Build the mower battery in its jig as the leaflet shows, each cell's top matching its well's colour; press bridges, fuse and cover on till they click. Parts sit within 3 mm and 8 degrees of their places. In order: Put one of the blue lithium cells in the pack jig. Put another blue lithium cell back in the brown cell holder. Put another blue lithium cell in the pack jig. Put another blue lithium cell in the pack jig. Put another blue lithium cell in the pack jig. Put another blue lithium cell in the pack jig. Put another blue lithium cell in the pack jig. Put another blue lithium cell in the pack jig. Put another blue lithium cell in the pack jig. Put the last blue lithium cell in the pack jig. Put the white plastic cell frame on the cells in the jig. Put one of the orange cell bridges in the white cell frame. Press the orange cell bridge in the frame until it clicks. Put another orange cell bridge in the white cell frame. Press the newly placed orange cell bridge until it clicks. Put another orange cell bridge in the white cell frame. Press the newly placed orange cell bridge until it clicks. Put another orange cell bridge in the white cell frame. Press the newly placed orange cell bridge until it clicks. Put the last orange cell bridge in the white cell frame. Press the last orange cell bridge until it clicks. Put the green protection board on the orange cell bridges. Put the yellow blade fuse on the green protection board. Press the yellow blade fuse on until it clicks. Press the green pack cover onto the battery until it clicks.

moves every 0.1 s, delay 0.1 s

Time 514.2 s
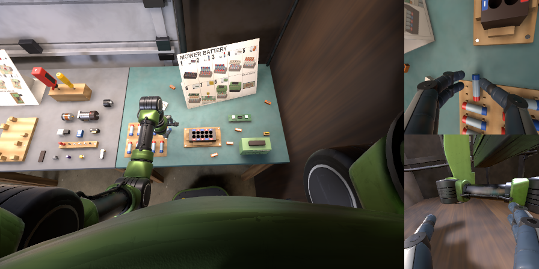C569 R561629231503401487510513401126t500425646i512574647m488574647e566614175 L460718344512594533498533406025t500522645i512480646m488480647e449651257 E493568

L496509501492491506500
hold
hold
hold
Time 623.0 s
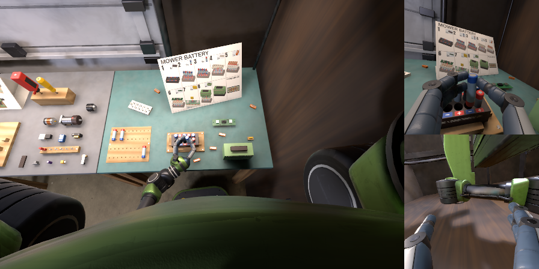C569 R561629231503401487510513401126t500425646i512574647m488574647e566614176 L485705322523500597597492477013t500516645i512486646m488487646e441648210 E493568

hold
hold
hold
hold
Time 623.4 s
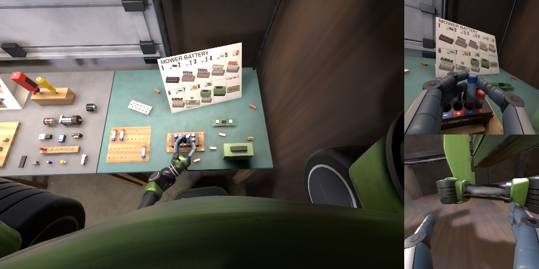C569 R561629231503401487510513401126t500425646i512574647m488574647e566614176 L486706324522500597597491478013t500516645i512486646m488487646e441649212 E493568

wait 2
L500501502501499501500
L500503502501499502500
L500505502
L500506501
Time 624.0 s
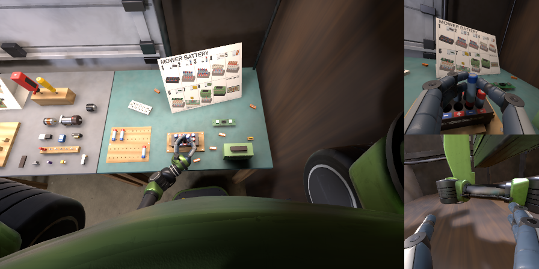C569 R561629231503401487510513401126t500425646i512574647m488574647e566614176 L486707324522500598597493479013t500516645i512486646m488487646e441649213 E493568

L500507501
L500507501
L500507500
hold
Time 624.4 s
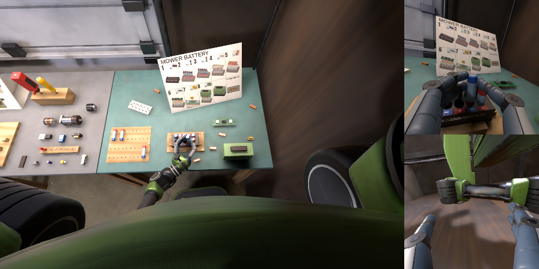C569 R561629231503401487510513401126t500425646i512574647m488574647e566614176 L486709324521500598597493479013t500516645i512486646m488487646e441650215 E493568

hold
L500500501
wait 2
Lt500495499i500504499m500505498
L500501501t500499500i500501500m500501500
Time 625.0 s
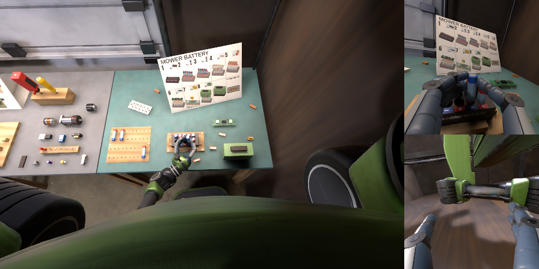C569 R561629231503401487510513401126t500425646i512574647m488574647e566614176 L486710324521500598597493479013t500516645i512486646m488487646e441650215 E493568

Lt500501500i500498500m500498500
L499500499t500503500i500497500m500497500
L498497494t500504500i500496500m500496500
L497493488i500497500
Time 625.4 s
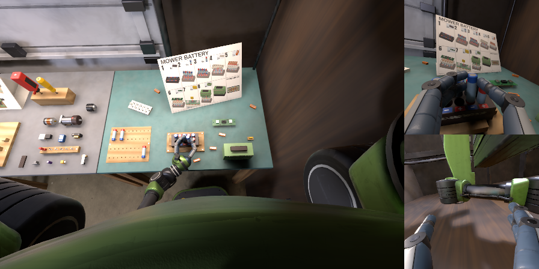C569 R561629231503401487510513401126t500425646i512574647m488574647e566614176 L486710324521500598597493479017t500518646i512484647m488485647e442650215 E493568

L497492485t500501500i500497500m500496500
L497492484i500497500
L497494489t500500499i500498500
Lt500501500
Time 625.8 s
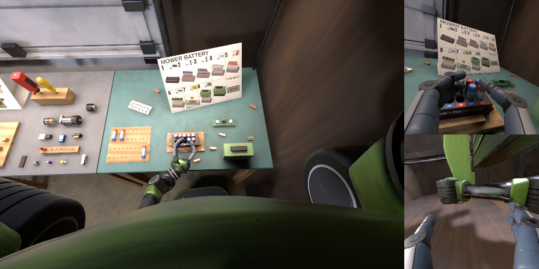C569 R561629231503401487510513401126t500425646i512574647m488574647e566614176 L485708320521500598597493479023t500521646i512481647m488481647e440648210 E493568

Lt500501500
hold
hold
L496497505498501499500
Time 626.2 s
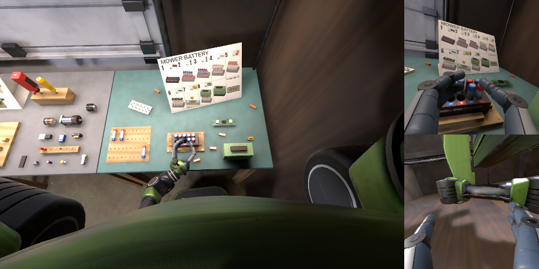C569 R561629231503401487510513401126t500425646i512574647m488574647e566614176 L484707318521500598597493479024t500522645i512480647m488480647e440648208 E493568

L492493510494501499500
L485488519489502500500
L480486525485503501500
L474488531480504502500
